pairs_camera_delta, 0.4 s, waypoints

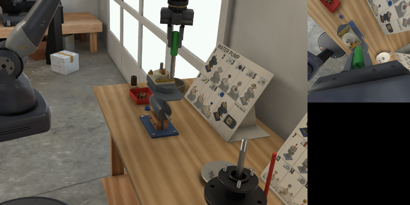R 74 -207 1237, -5 90 43, 100 7 -2, 26. Base. Camera 700, 4 -90 -43

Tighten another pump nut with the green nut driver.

position x=-1 y=+0 z=+0 rotation rx=+2.8 ry=-47.5 rz=-22.7 grip=-26 | base forward=+0 left=+0 turn_left=+0.0
